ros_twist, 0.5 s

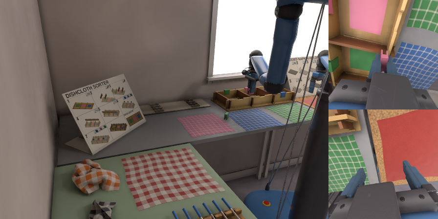R 464 -164 112, 0 0 -100, 50 -86 0, 93. L 395 267 113, 1 1 -100, -87 -49 -1, 15. Base. Camera -1259 619 629, 92 12 -38, 13 -99 0

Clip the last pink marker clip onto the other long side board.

right_twist: {linear: {x: 0.000, y: 0.000, z: 0.000}, angular: {x: 0.00, y: 0.00, z: 0.00}}
right_gripper: {position: 0.093}
left_twist: {linear: {x: 0.039, y: -0.144, z: -0.013}, angular: {x: 0.00, y: 0.00, z: -0.09}}
left_gripper: {position: 0.000}
cmd_vel: {linear: {x: 0.000, y: 0.000}, angular: {z: 0.000}}
